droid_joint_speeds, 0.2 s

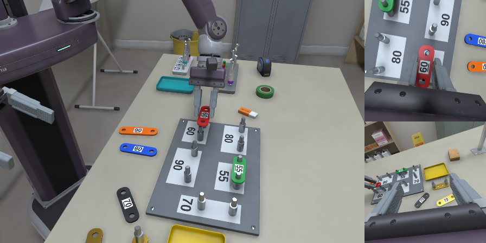R joints 21 -4 60 108 -54 -58 -161, 479 -183 260, 83 42 -38, 42 -90 -8, 94. L joints 19 39 43 65 49 39 59, 532 235 89, 23 -43 -87, -88 -47 -1, 31. Torso joints 754. Camera 895 -271 557, -52 58 -63, 76 65 -2

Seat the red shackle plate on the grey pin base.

[0.00, 0.00, 0.00, 0.00, 0.00, 0.00, 0.00, 0.00, 0.03, 0.08, 0.05, -0.05, 0.14, 0.08, -0.13, 0.77, 0.000]
